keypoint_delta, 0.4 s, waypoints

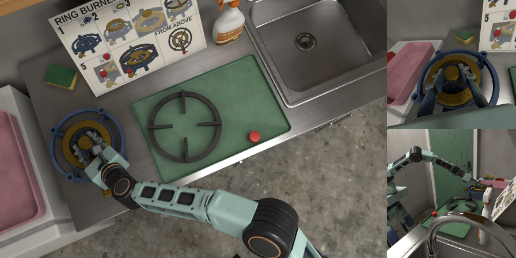R -325 986 179, -61 58 54, 67 1 74, 44. Base. Camera 1983, 0 98 22, 100 0 0

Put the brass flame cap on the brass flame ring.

R500508500509500511490500490 B500500500
